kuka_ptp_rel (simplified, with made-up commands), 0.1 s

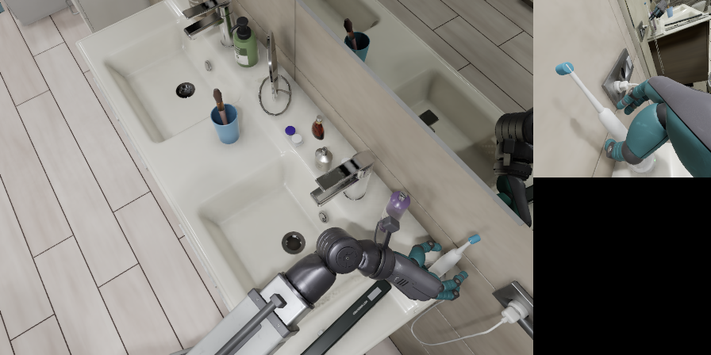R joints 44 105 29 127 62 -49, 423 -553 155, 53 -71 -47, -81 -58 -4, 51, tips 14 15 122, 23 80 123, 6 81 123, -8 31 76, -18 31 68. Torso joints 518. Camera 166 -280 985, 44 10 -89, 10 -99 -6

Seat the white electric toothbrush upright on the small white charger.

PTP_REL {A1 -0.17, A2 1.57, A3 -3.9, A4 0.49, A5 1.10, A6 -1.26}
GRIP(54.9)
SET_thumb({thumb_x 0.9, thumb_y -1.8, thumb_z 0.0})
SET_index({index_x 0.0, index_y 1.0, index_z 0.0})
SET_little({little_x -0.2, little_y 0.5, little_z 1.2})
